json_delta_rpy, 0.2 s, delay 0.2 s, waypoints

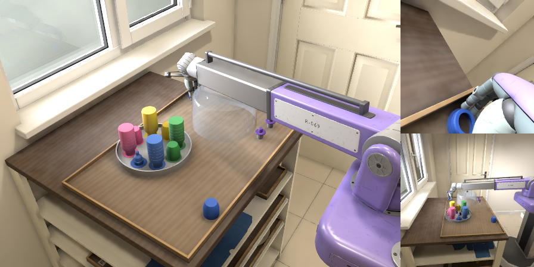R 869 -332 24, -2 -5 -100, 49 -87 3, 38, tips 15 19 122, 21 72 123, 4 72 123, -12 71 120, -28 73 108. Base. Camera 37 760 856, 47 -64 -61, -82 -57 -3

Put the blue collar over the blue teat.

{"arm": {"position": {"x": 0.0, "y": 0.1, "z": 5.6}, "rotation": {"roll": -0.1, "pitch": 0.0, "yaw": 0.0}, "grip": 0.22, "thumb": {"thumb_x": 1.0, "thumb_y": 10.0, "thumb_z": -2.0}, "index": {"index_x": 0.0, "index_y": -5.0, "index_z": -1.0}, "middle": {"middle_x": 0.0, "middle_y": -3.6, "middle_z": -0.9}, "ring": {"ring_x": 0.0, "ring_y": -5.0, "ring_z": 0.0}, "little": {"little_x": 0.0, "little_y": -5.0, "little_z": 0.0}}, "base": {"forward": 0.0, "left": -0.9, "turn_left": 0.0}}
